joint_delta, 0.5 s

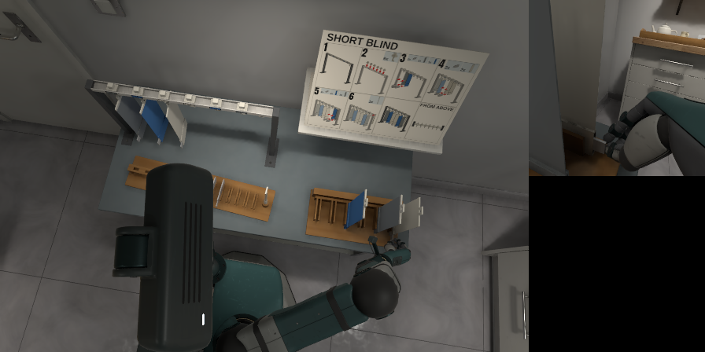R joints -34 59 111 -42 44, 526 357 39, 7 55 -83, 100 0 8, 0, tips 14 42 122, 23 53 126, 3 53 126. Torso joints 658. Base. Camera 79 167 1316, -3 27 -96, 99 15 1

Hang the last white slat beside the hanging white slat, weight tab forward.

R512495519486500501t500497502i500499501m500498500 B500500500
